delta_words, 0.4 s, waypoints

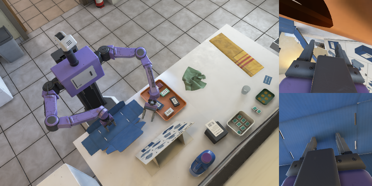R -356 1618 610, 17 97 -20, -76 0 -65, 60. L -65 1592 659, -30 48 -82, 94 0 -35, 66. Base. Camera 1637, -7 87 49, 100 8 0

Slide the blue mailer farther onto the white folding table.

R right 1 down 12 near 5 tipaway 0 L right 2 down 2 near 2 tipaway 0 B517500500
